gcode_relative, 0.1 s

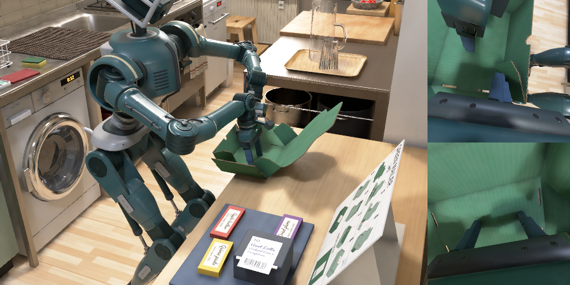R 457 -26 816, 21 1 -98, 4 -100 0, 79. L 378 82 844, 0 -57 -82, -100 1 0, 0. Base. Camera 945 -1433 1682, -37 80 -47, 91 40 -2

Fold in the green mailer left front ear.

T1 G91 G1 X0.0 Y0.0 Z0.0 A0.0 B0.0 C0.0 S80.0
T2 G91 G1 X8.3 Y6.7 Z2.7
